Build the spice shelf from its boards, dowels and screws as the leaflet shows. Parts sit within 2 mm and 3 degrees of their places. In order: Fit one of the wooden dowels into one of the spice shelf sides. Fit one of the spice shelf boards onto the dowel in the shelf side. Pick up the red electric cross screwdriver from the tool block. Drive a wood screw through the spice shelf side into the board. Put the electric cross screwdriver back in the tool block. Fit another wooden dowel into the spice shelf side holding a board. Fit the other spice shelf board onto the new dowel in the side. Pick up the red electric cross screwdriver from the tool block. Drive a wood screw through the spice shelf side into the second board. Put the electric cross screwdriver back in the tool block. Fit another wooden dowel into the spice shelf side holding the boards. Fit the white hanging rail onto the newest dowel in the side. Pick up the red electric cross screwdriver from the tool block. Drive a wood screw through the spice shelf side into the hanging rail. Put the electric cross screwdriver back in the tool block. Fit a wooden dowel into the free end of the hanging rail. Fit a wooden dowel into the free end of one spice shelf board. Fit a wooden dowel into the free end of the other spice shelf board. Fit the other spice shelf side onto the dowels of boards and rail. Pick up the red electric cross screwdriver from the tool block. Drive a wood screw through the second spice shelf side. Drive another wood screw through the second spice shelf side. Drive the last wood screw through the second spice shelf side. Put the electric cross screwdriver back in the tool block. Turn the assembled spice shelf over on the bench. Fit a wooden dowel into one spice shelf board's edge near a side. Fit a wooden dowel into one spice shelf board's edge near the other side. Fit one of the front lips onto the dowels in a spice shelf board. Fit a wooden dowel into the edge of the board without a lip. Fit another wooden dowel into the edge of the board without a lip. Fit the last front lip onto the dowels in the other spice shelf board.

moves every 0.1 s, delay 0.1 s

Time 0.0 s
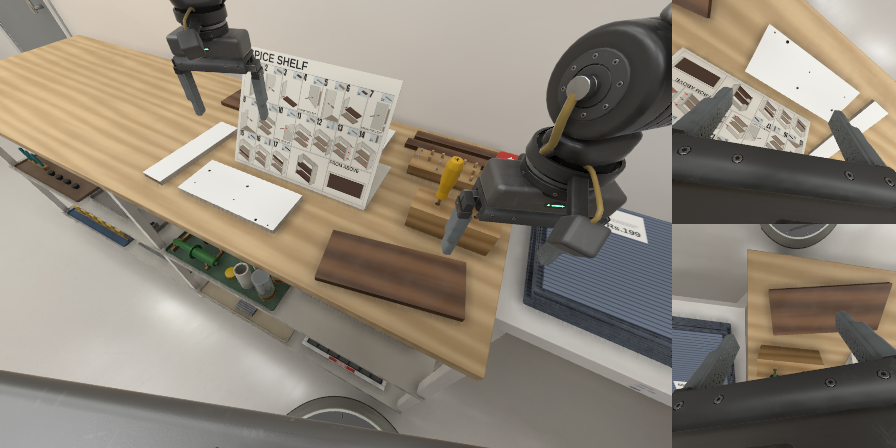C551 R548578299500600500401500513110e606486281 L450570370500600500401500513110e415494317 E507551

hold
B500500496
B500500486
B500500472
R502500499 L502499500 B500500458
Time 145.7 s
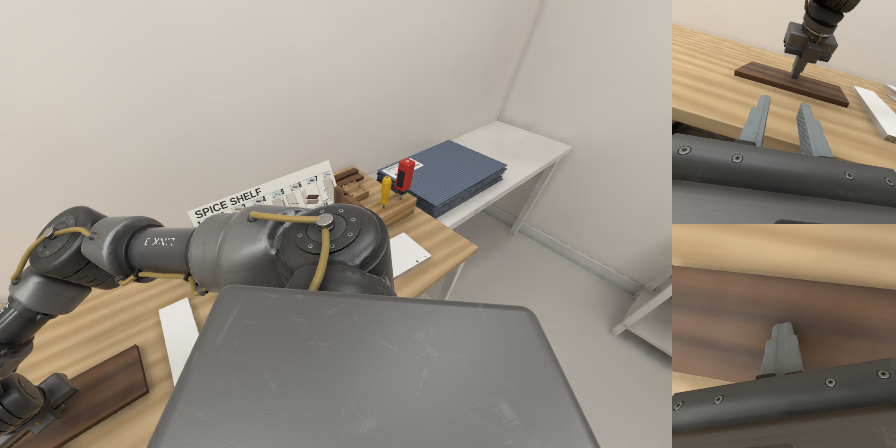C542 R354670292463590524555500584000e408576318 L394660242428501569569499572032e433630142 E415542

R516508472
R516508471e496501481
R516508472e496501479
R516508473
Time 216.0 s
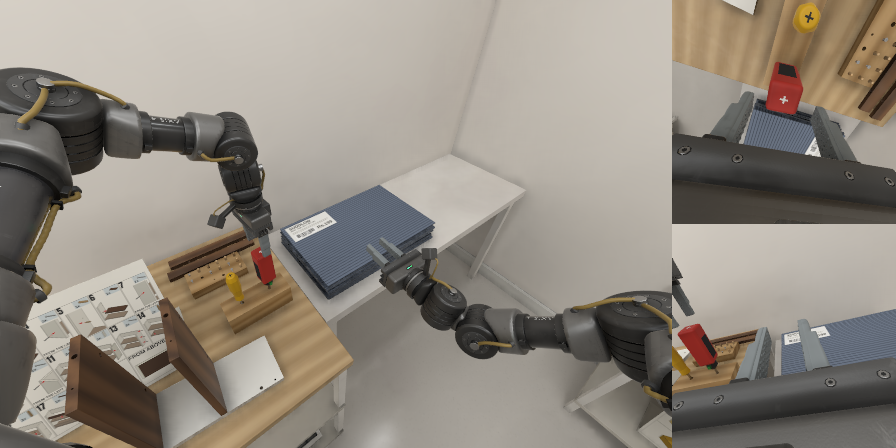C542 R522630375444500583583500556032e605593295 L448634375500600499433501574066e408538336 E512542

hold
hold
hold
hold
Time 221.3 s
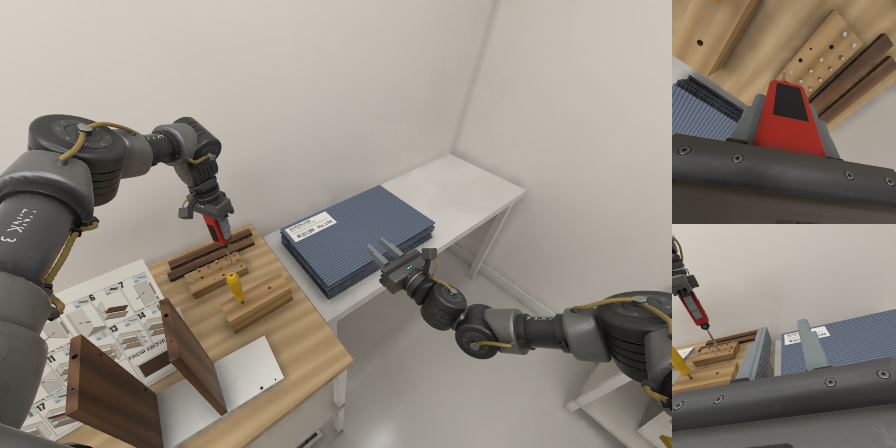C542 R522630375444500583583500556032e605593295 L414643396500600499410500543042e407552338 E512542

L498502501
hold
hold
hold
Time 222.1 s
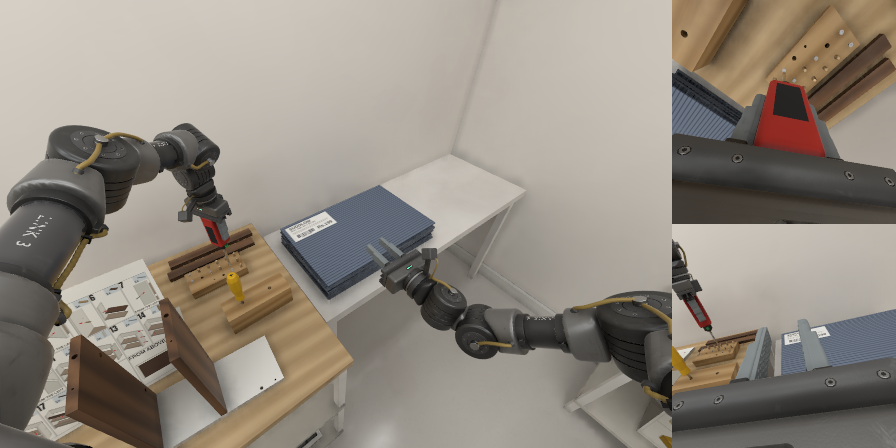C542 R522630376444500583583500556032e605593295 L411646398500600500409500541042e409555338 E512542

L500506499
L500508499
L500507499
L500506500
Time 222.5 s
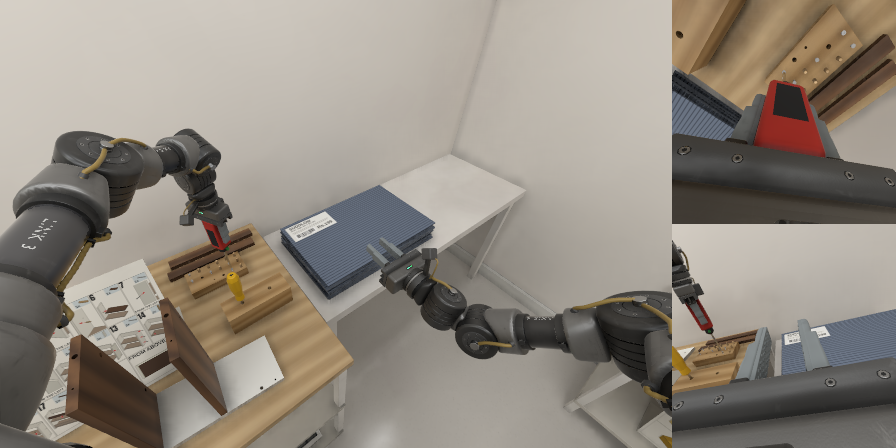C542 R522630376444500583583500556032e605593295 L411650398500600500409500541042e410557339 E512542

L500504500501500500500
hold
L500504499
hold
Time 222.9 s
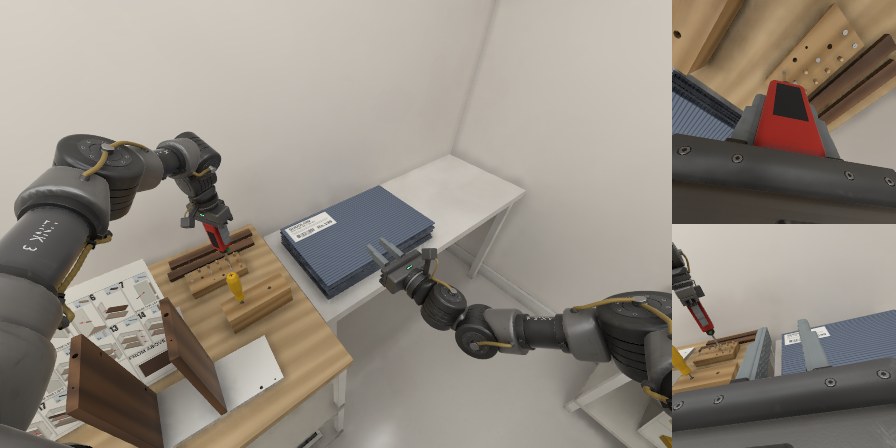C542 R522630376444500583583500556032e605593296 L411650398500600501409500541042e409558339 E512542

hold
L499502500
L500498500
L500492500
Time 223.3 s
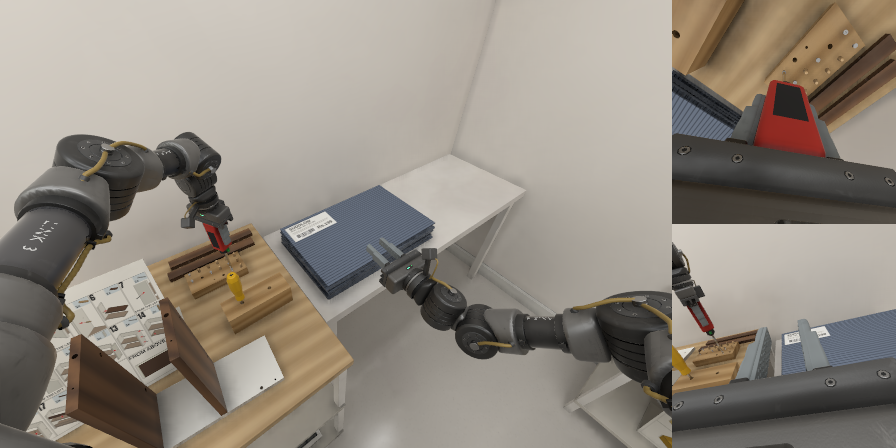C542 R522630376444500583583500556032e605593295 L411650398500600501409500541042e409558339 E512542

L500484500
L500475500
L501472499
L501475499
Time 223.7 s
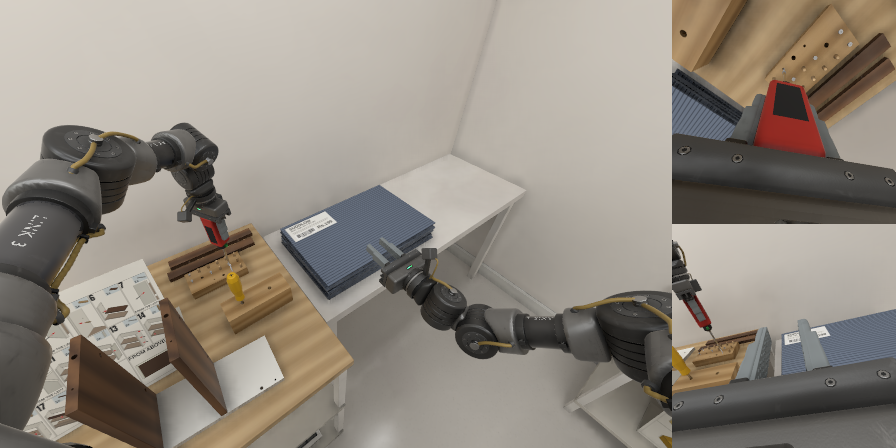C542 R522630376444500583583500556032e605593295 L411644398500600501409500541042e408554338 E512542

L500482499
L500491499
hold
L500498500
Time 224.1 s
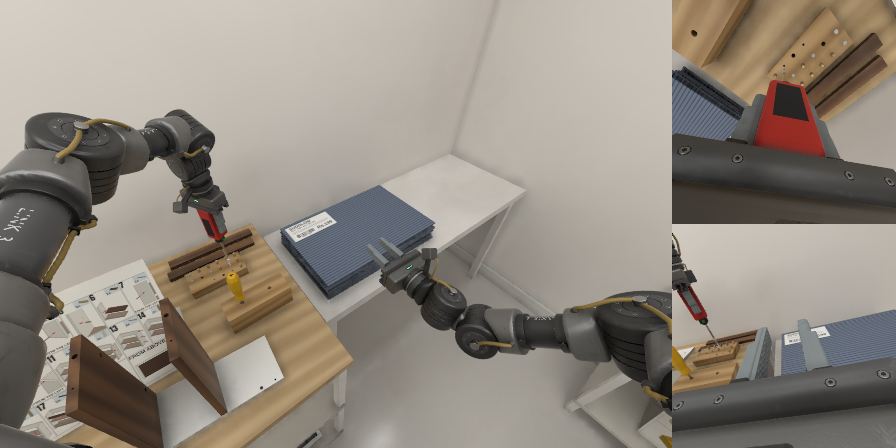C542 R522630376444500583583500556032e605593295 L411638398500600501409500541042e407550338 E512542

L500498500
hold
R500494499 L502494497
R500485499 L504487493
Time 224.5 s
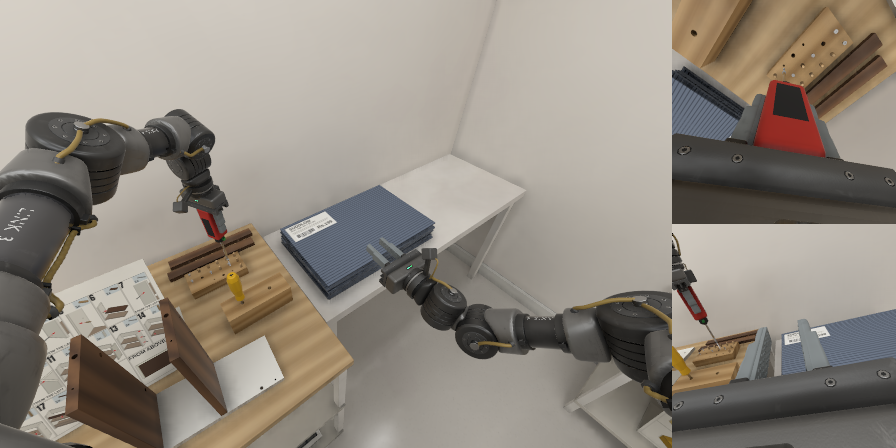C542 R522630375444500583583500556032e605592295 L411638397500600501409500541042e406549338 E512542

R500469500 L507474487
R500451499 L512461478
R501437499e518455506 L515451473e477464486
R501433498e517450505 L516449471e482460484
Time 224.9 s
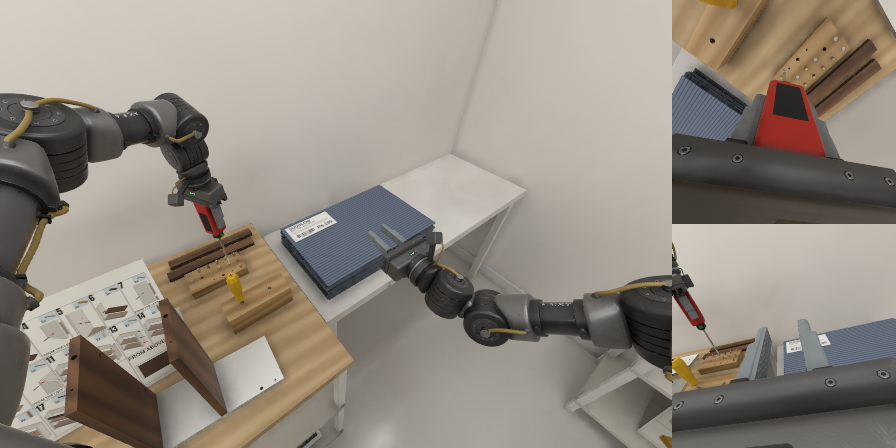C542 R522616376444500583583500556032e609585296 L415627391500600501409499541042e400543334 E512542

R501433498e515449503 L517450470e486461484
R500434499e513450501 L519449468e490457482
R500443500e509456499 L520449467e494454480
R500459500e506468498 L520449465e495458479
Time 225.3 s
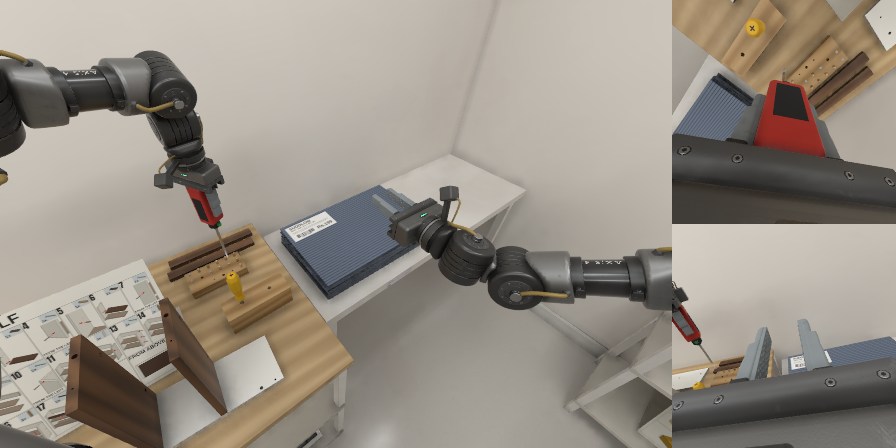C542 R522587376444500583583500556032e616561297 L423604378500600501409499541042e393522325 E512542

R500476499e503481499 L521450463e498459478
R500489499 L522452461e501458476
L523454460e503459475
R501500500 L524456459e503465476
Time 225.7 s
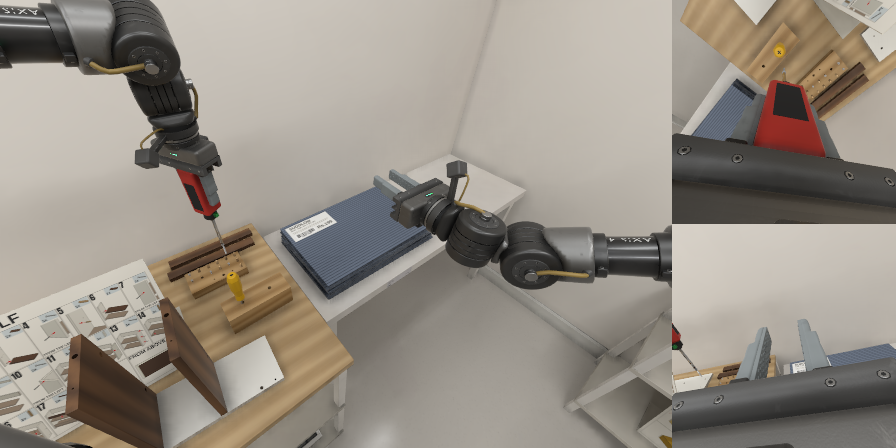C542 R522580376444500583583500556032e617556297 L431585363500600502409499541042e392505316 E512542

L525459459e505465475
L524463458e506468476
L524467457e505474478
L526471455e504480481
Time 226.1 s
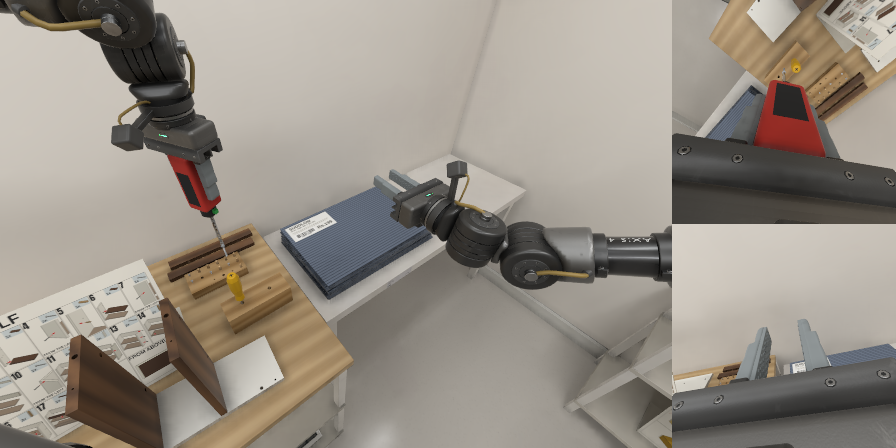C542 R522580376444500583583500556032e617556297 L440572349500600502409499541042e393496308 E512542

L524476459e504484484
L518483469e504488489
L511490482e503493494
L505496492e502497498
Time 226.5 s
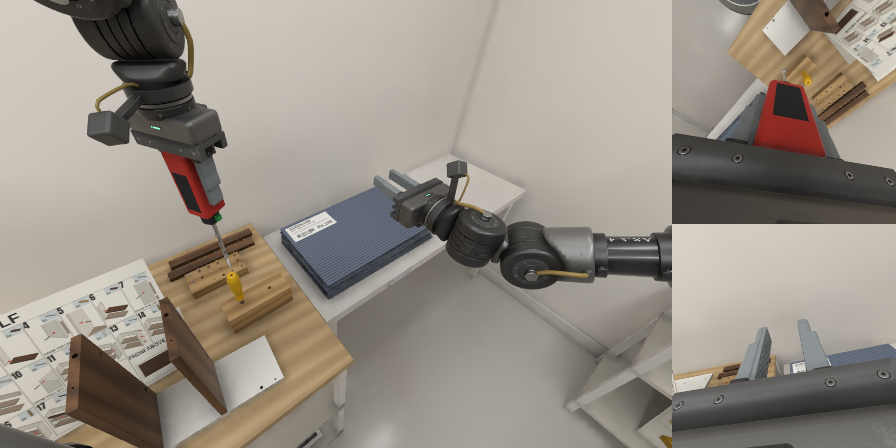C542 R522580376444500583583500556032e617556298 L448563335500600502409499541042e394489302 E512542

Le501499500
L500499500
hold
hold
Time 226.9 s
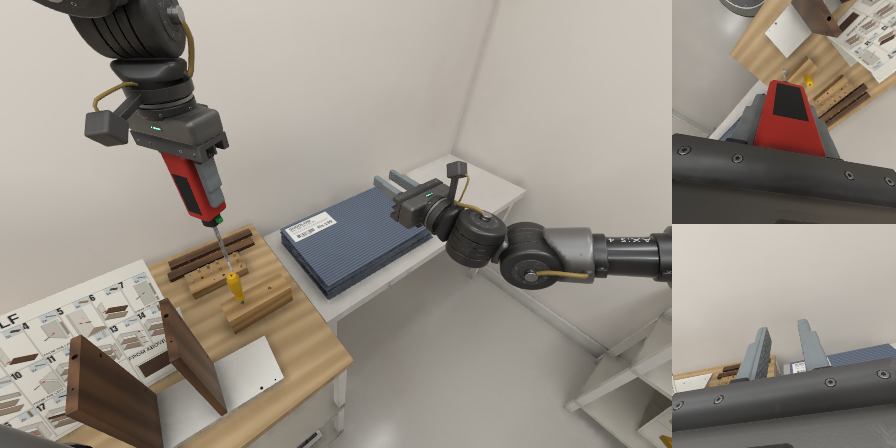C542 R522581376444500583583500556032e617556297 L449563333500600501409500541042e394488301 E512542

hold
L501498499
R501499499 L501498499
hold
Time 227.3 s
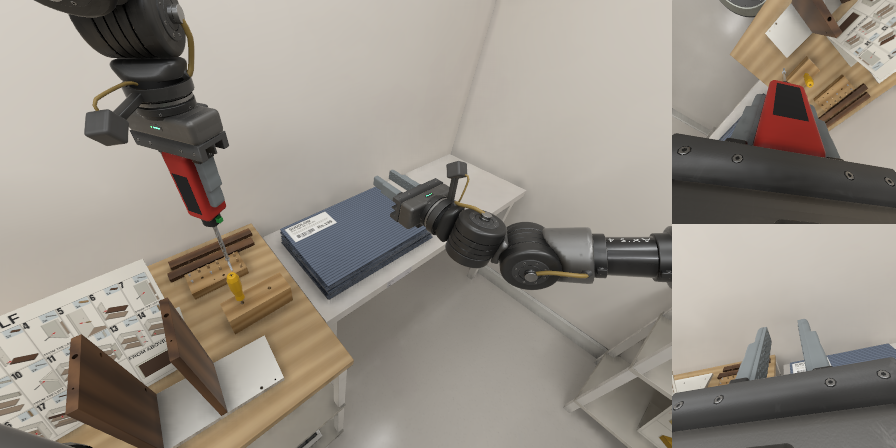C542 R522580376444500583583500556032e617556297 L449563333500600501409500541042e394488301 E512542

L501499499
hold
hold
B500500501
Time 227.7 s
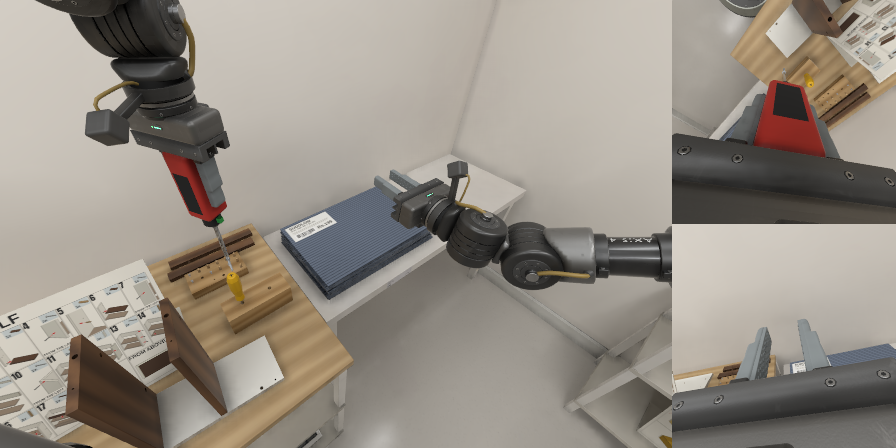C542 R522580376444500583583500556032e617556297 L449563333500600501409500541042e394488301 E512542

B499500505
B497500514
B493500525
R497499499 L498498498 B490500536
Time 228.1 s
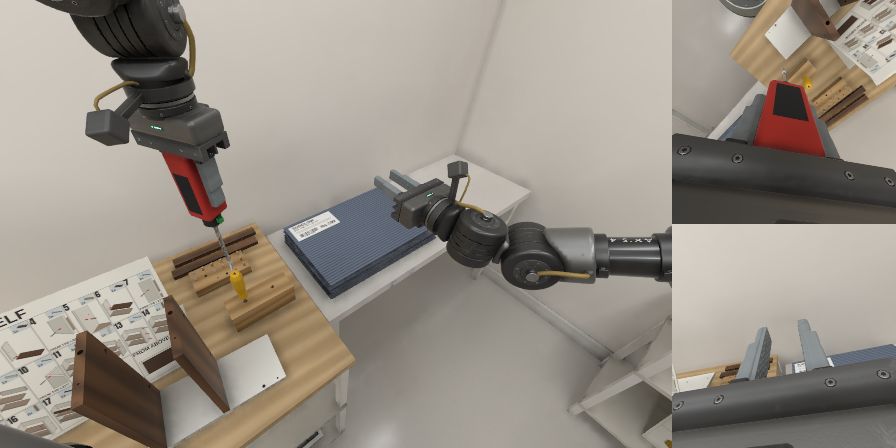C542 R522580375444500583583501556032e617556296 L449563333500600501409500541042e394488302 E512542

L497498496 B488499548
B485499557
L497499498 B483499564
R499499498 B481498572
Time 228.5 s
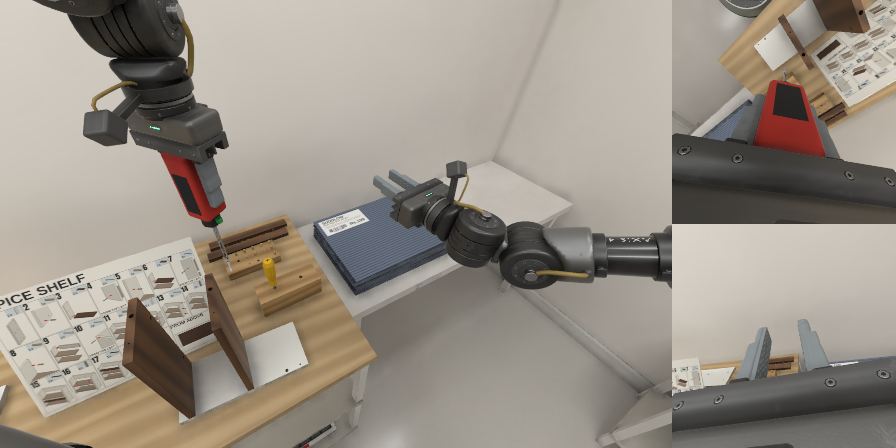C542 R522580376444500583583500556032e617556297 L449563333500600501409500541042e394488301 E512542

L500498499500499500500 B479498579
R499499498 B477498583
B476497588
B476497591
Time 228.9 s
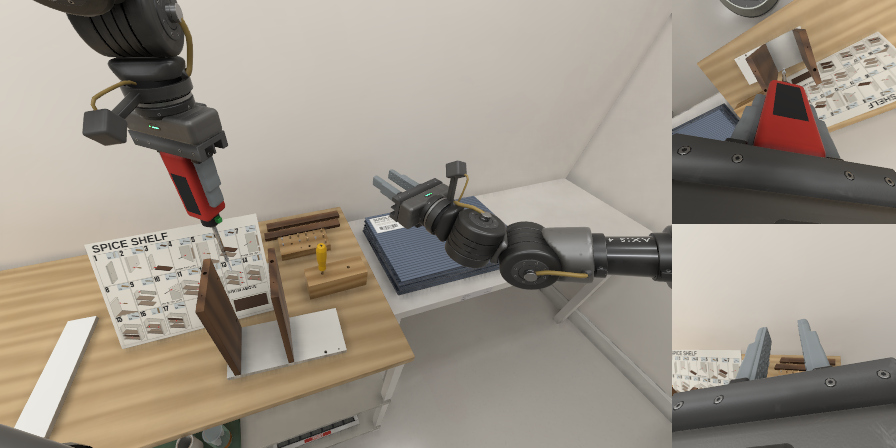C542 R521580375444500583583501556032e616556297 L448563333500600500408500540042e393488300 E512542

R498499499 B476497589
R500500500 L500499499 B476497587
B476497585
B477497581
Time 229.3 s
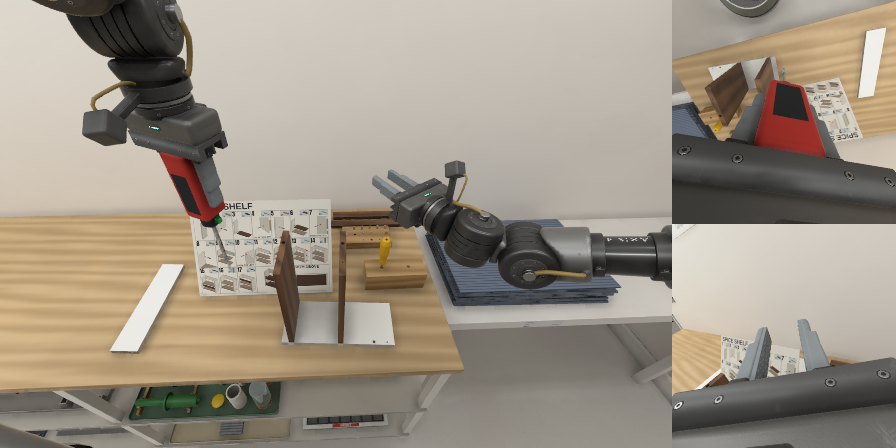C542 R521580376444500583583500556032e620556295 L448563333500600501408500540042e397488305 E512542

R502499498 B479497575
L502498499 B480497569
B482498560
B485498551
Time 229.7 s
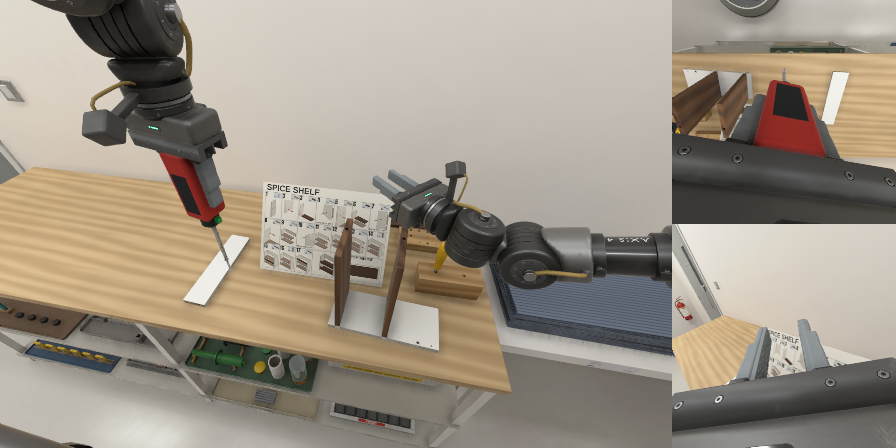C542 R522580376444500583583500556032e617556298 L449563333500600501408500540042e394488301 E512542

R503500500 L503499500 B487498543
B490498533
R503500500 B493498523
L502499501 B496499513
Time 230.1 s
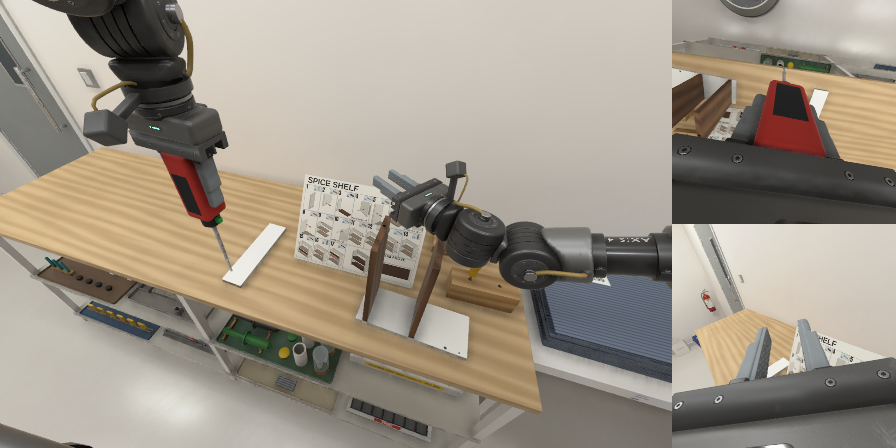C542 R522580376444500583583500556032e617556298 L449563333500600501408500540042e394488301 E512542

R503501500 L503499501
L503499501
hold
L501499500500501500500
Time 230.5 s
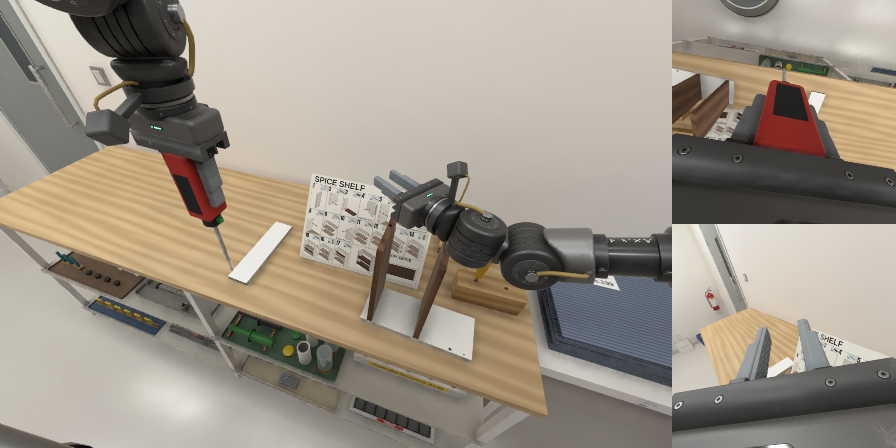C542 R522580375444500583583500556032e617556297 L449563333500600501408500540042e394488301 E512542

hold
hold
hold
hold
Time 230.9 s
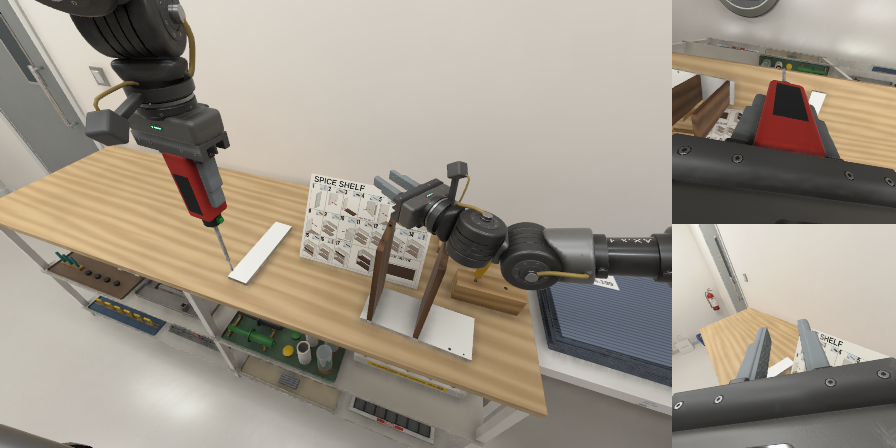C542 R522580376444500583583500556032e617556297 L449563333500600501409500541042e394488301 E512542

hold
R495503495500501505500 B500500500
R488507488501502512500
R481513477501502521500
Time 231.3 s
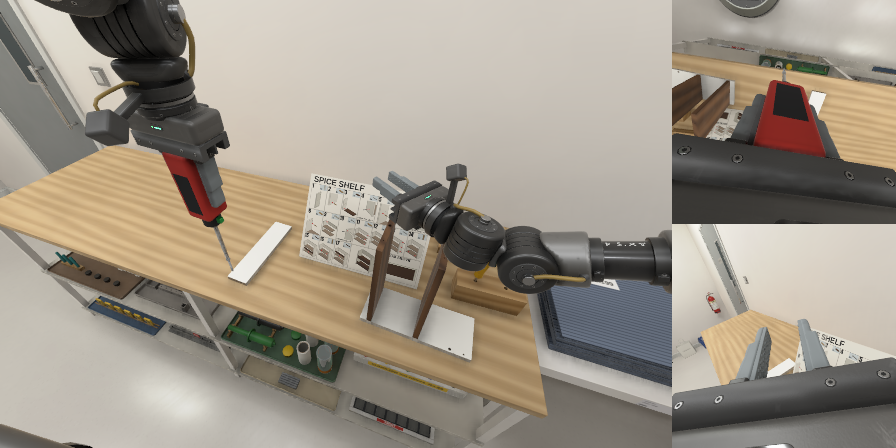C542 R521581374444498583583504556032e616557297 L449563333500600501409500541042e394488301 E512542

R480518470501503529500
R487524464500502534500e471588491
R497526462500501536500e472584481
R508526462500500536500e480579469
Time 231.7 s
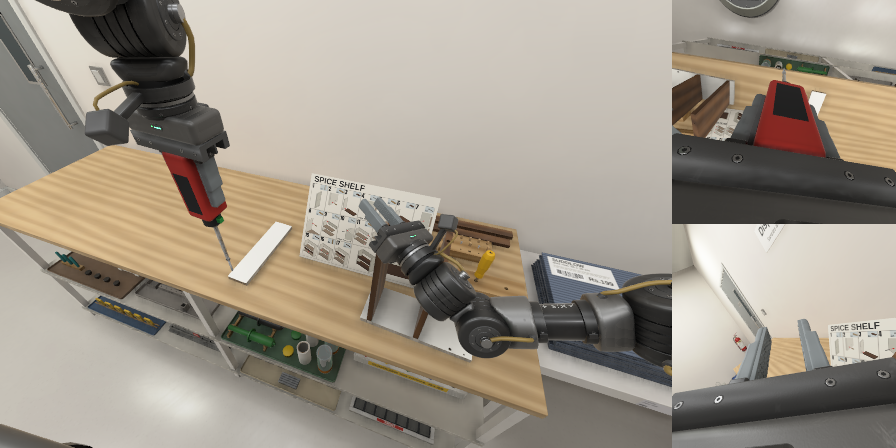C542 R515590360453474584574541554032e606593294 L449563333500600501409500541042e394488301 E512542

R515526463499499536513e487576456
R521527466498497536500e492571445
R525527469497495537500e494563439
R528528473496495536500e495551441
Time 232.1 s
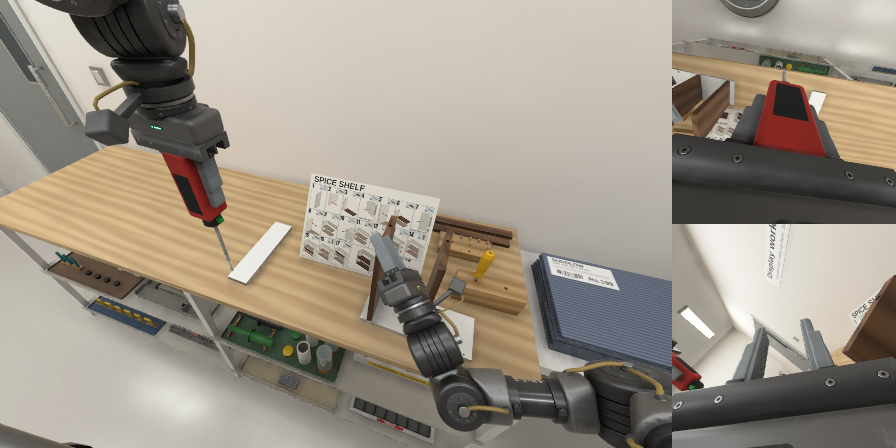C542 R522601347467457584542573554045e602621275 L449563333500600501409500541042e394488301 E512542

R528529476494494535500e494540447
R529531479493494535500e493533450
R529532481492494536500e492528452
R529533484492494536500e488525452
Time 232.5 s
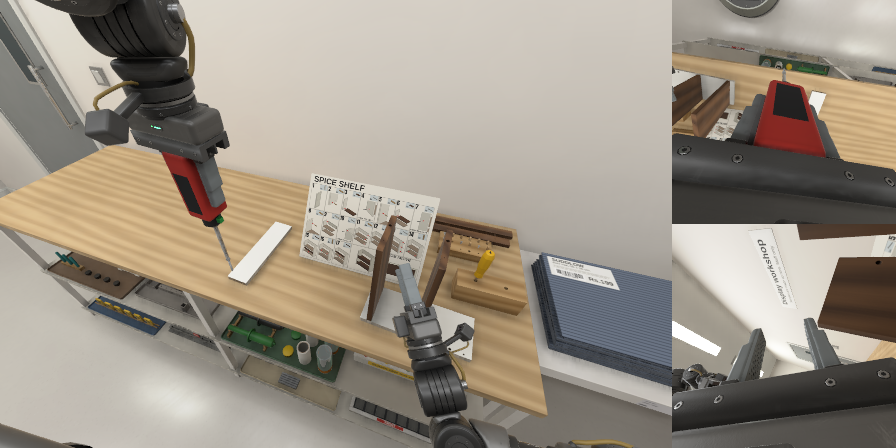C542 R533613338482453587496588547045e600635254 L449563333500600501409500541042e394488301 E512542

R528535487491495536500e486521455
R526538490490496537500
R524540493490497537500
R520541497490499536500e476515468
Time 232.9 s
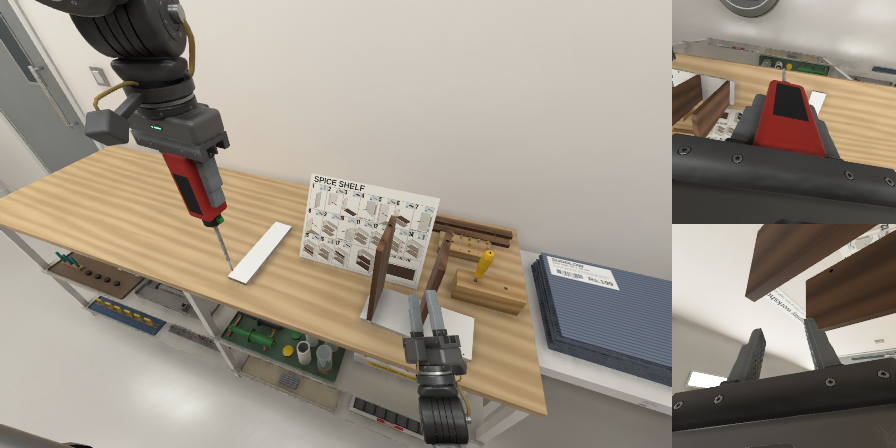C542 R544628334499460592450580534045e594642238 L449563333500600501409500541042e394488301 E512542

R517541500490500536500e472514471
R514540502491502533500
R510538504493503531500
R507539507493505532500
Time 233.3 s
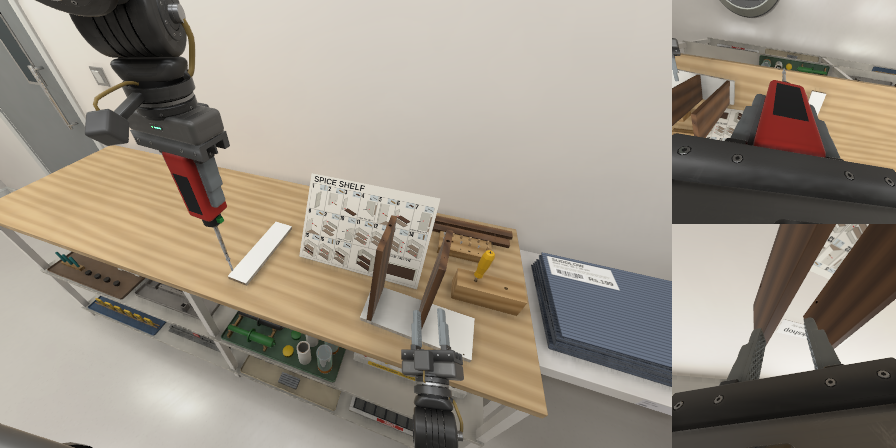C542 R550643335514474595421555527045e586646230 L449563333500600501409500541042e394488301 E512542

R504540509494506533500
R501539511495508533500
R499536510496509530500
R498528508497508524500
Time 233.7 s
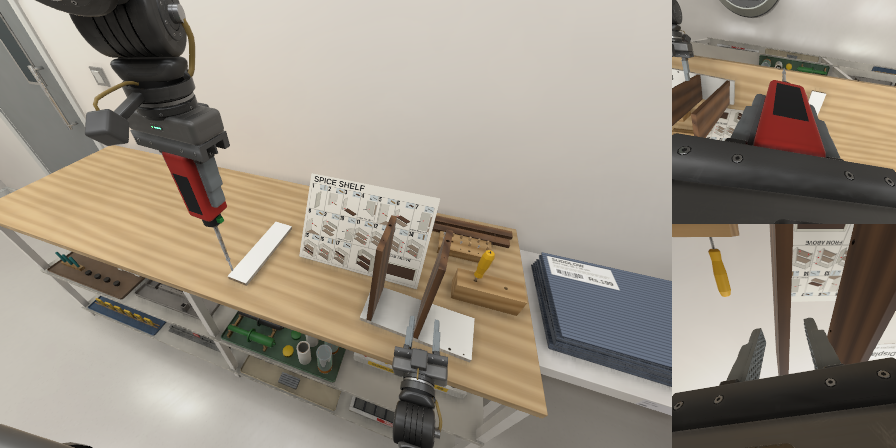C542 R551659338531491595407518532045e570649229 L449563333500600501409500541042e394488301 E512542

R498520505498506516500
R499509503499503508500e489499506
R500503501
hold
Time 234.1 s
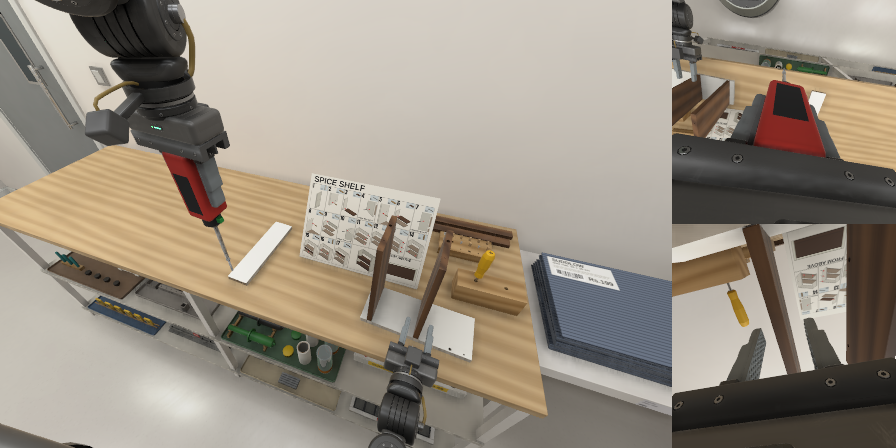C542 R550666340539499592408500539045e560649231 L449563333500600501409500541042e394488301 E512542

hold
hold
R503499503499501500500
R507499507
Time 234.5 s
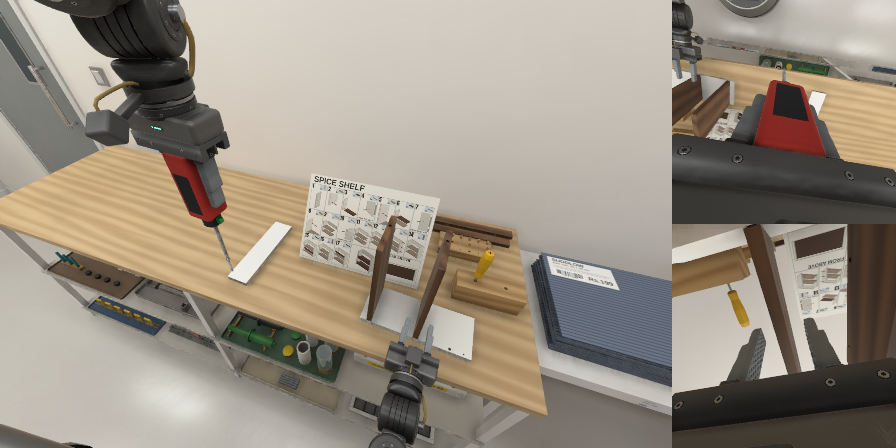C542 R550666341539500592408500539045e560649231 L449563333500600501409500541042e394488301 E512542

R511499515500501500500
R513500523
R514500529
R513500530
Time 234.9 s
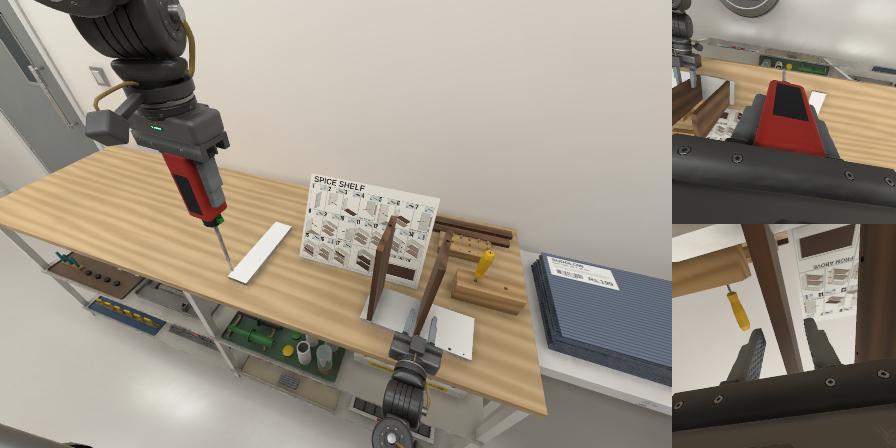C542 R555666349540500592408500540045e561648238 L449563333500600501409500541042e394488301 E512542

R512500528
R511500525
R509500517
R505499511
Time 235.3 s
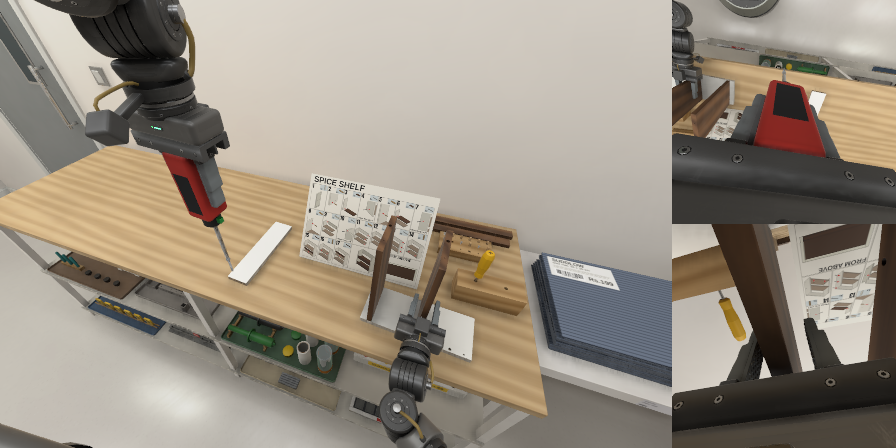C542 R560666359540500592408500540045e561647244 L449563333500600501409500541042e394488301 E512542

hold
R501500501
hold
R500500499500500500460
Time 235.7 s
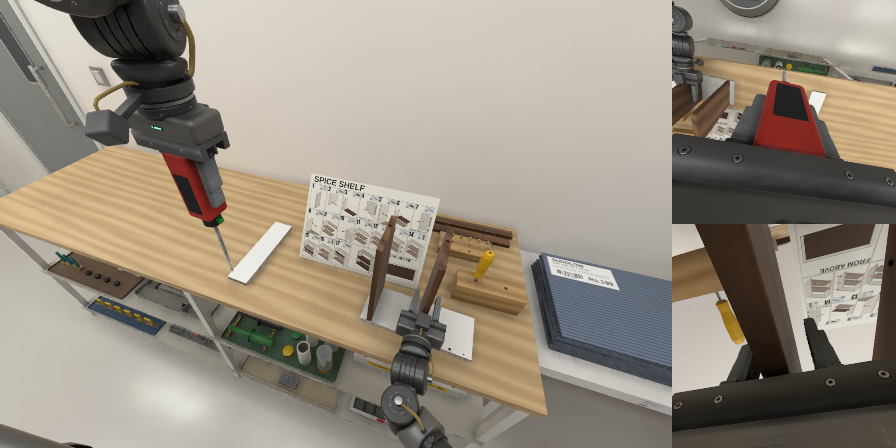C542 R561666361540500592408500540045e561646247 L449563333500600501409500541042e394488301 E512542

R500499500500500500460
R500500500500500500460
R500500500500500500469
hold
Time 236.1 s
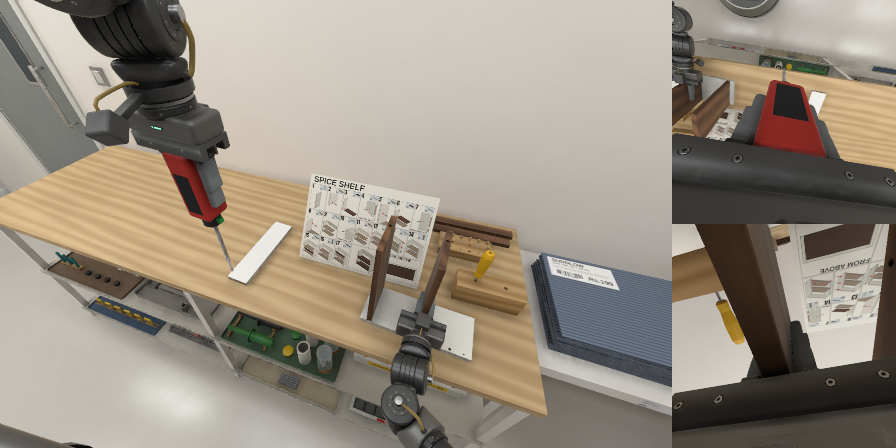C542 R560666361540500592408500540015e561646247 L449563333500600501409500541042e394488301 E512542

hold
hold
hold
hold
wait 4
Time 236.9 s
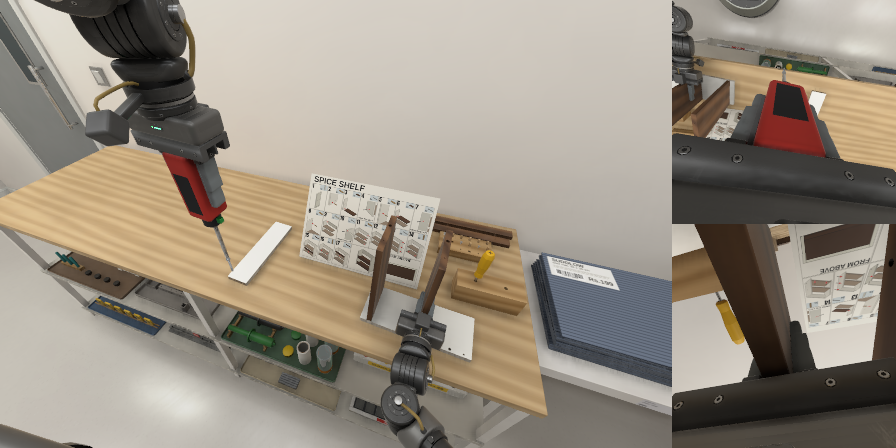C542 R560666361540500592408500540015e561646247 L449563333500600501409500541042e394488301 E512542

hold
R500498500
R500494500500500499500
R500485499500500496500e508500502
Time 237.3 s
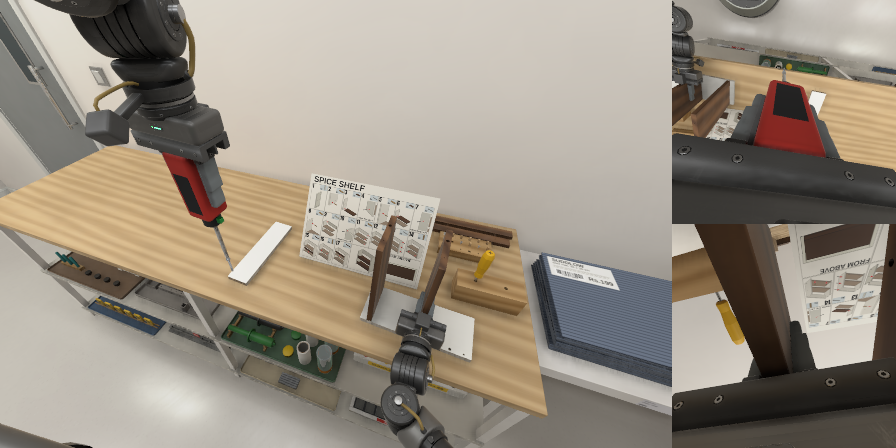C542 R560666361540500592408500540015e561646247 L449563333500600501409500541042e394488301 E512542

R499473499499500491500
R498461499500500485500
R497452499501500480500
R495448499501500477500
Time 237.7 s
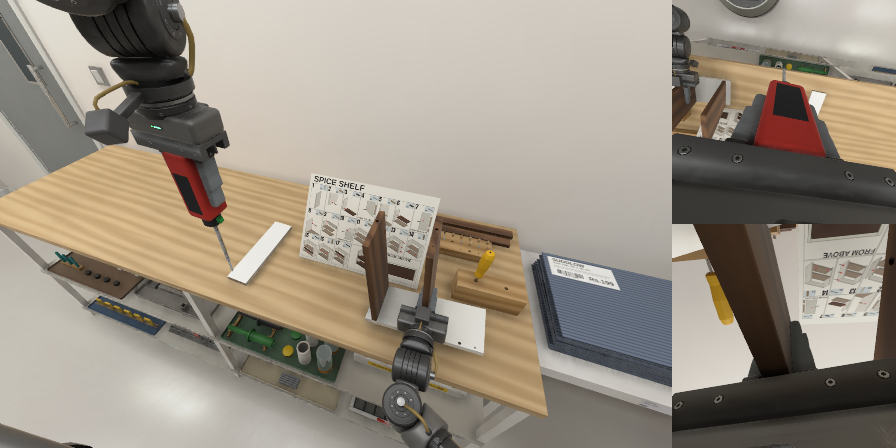C542 R560655360540497592410518540015e565646247 L449563333500600501409500541042e394488301 E512542

R493450499501499475500
R491459499501499475500
R490468498501499475500e514495509
R489478498500499477500e512496508
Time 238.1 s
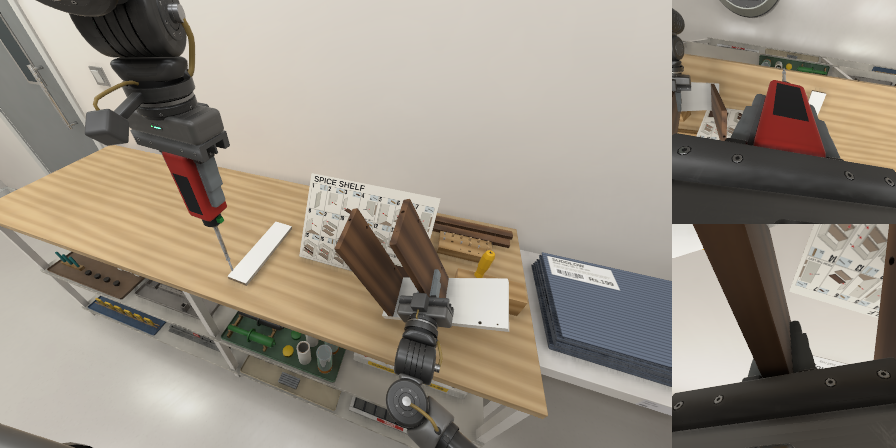C542 R557638360535484592423551538015e571644249 L449563333500600501409500541042e394488301 E512542

R489483498500499477500e510496507
R487487497500499476500e508497505
R485487497500499475500e509496506
R484489496500499475500e510496506
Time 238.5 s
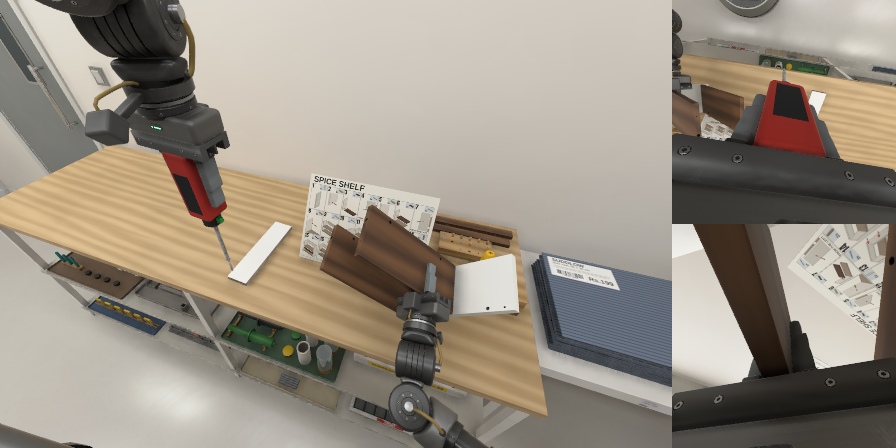C542 R552633359526475593446576536015e575643252 L449563333500600501409500541042e394488301 E512542

R484489496500499475500e510496506
R482489496500499475500e511496507
R482489497500499475500e511495507
R482489496500499474500e512494507
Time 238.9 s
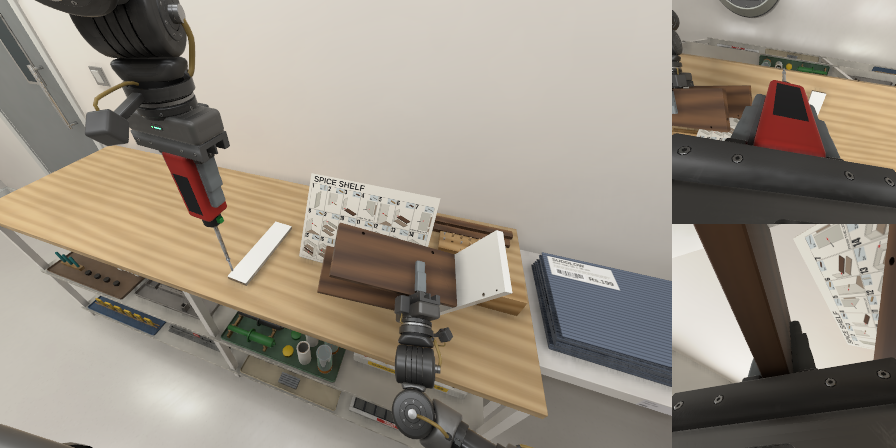C542 R544629358513469594483593533015e581641255 L449563333500600501409500541042e394488301 E512542

R482489496500499474500e513493508
R481490496499499474500e513493508
R481490497500499474500e513492509
R481490496500499474500e513491510
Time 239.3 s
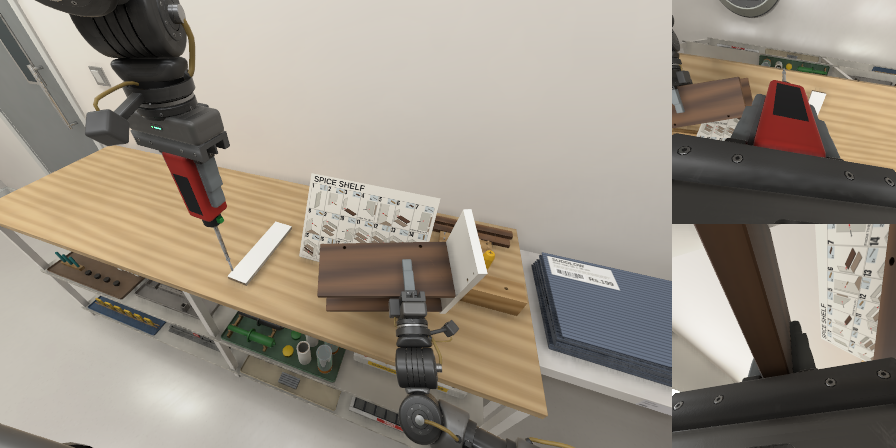C542 R536626357499468595518593531015e586638258 L449563333500600501409500541042e394488301 E512542

R482491496500499474500e513491510
R482490496500499474500e513491510
R483490496500499473500e513490511
R484491496500499473500e513489511
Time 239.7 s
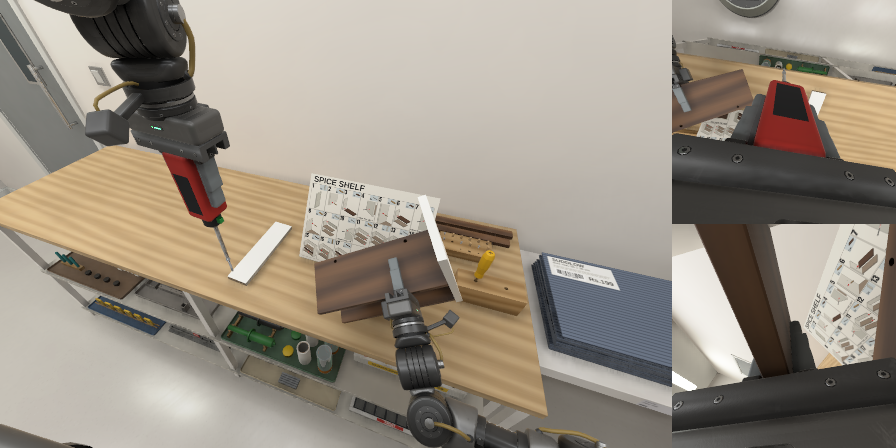C542 R530624356489472595547583530015e590635261 L449563333500600501409500541042e394488301 E512542

R485491496500499473500e512488512
R486492497500499473500e511488512
R487493497500499473500e509489512
R488498497501499474500e508490510
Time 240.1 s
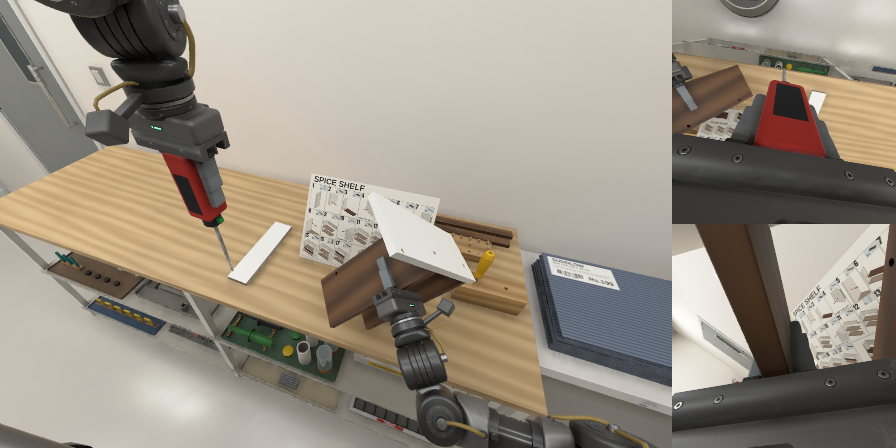C542 R523622355477482596577556530015e596630266 L449563333500600501409500541042e394488301 E512542

R490505497501499474500e506492508 L501498498
R492515497500500474500e504494506 L509498499500501500500
R494522498500500474500 L521498501500502500500
R495527498500500475500 L540499503500504500500
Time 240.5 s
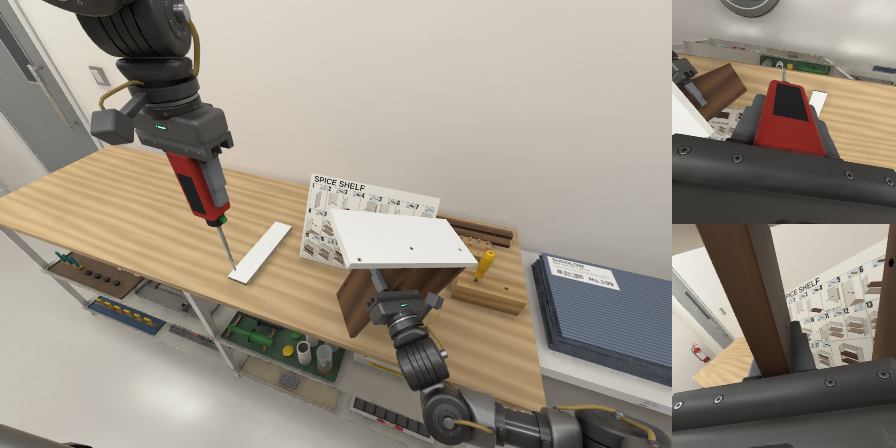C542 R520627354472491595591530530015e598628269 L451563333500600500409500541042e395488301 E512542

R498529498501500478500 L555499505500505500500
R499527498501500483500 L565499506500507500500e557493517
R501522499500500488500 L567499507500507500500e560494514
R500515498500500492500 L565500506501507500500e561497512
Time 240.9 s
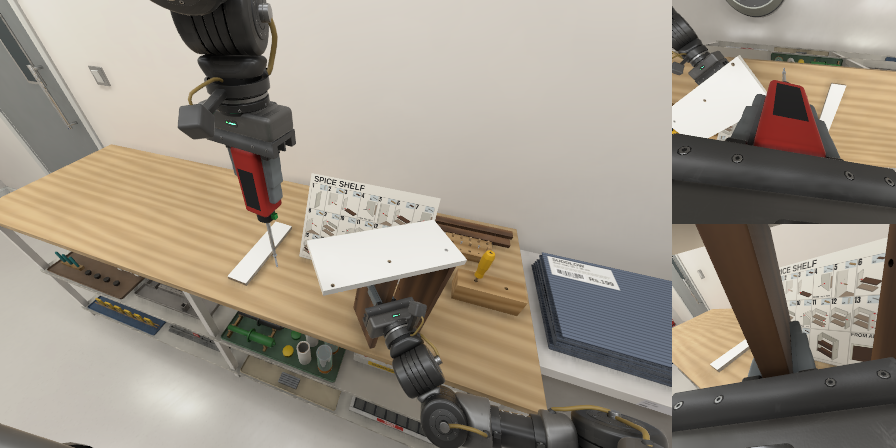C542 R519640354470500595595503530015e597628268 L476563336499600500413500549042e419485309 E512542

R499509498 L562501505501506499500e559500509
R498505498 L562502506501506499500e560503505
R499501499 L563503507500506499500e564506502
L564506507500507499500e565510499
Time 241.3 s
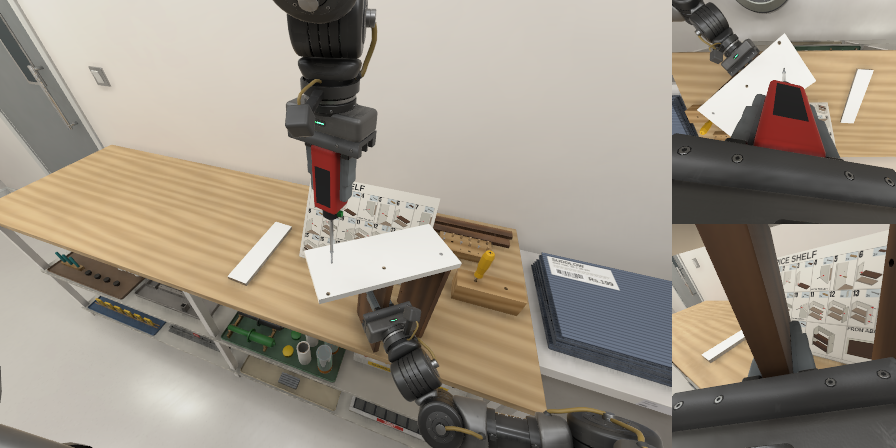C542 R519643354470500595595500530015e597629268 L502565340500600500418500557042e445486312 E512542

L561508507501506500500e561513497
L547508506501505500500e547512497
L530507504e531509497
L513503502501502499500
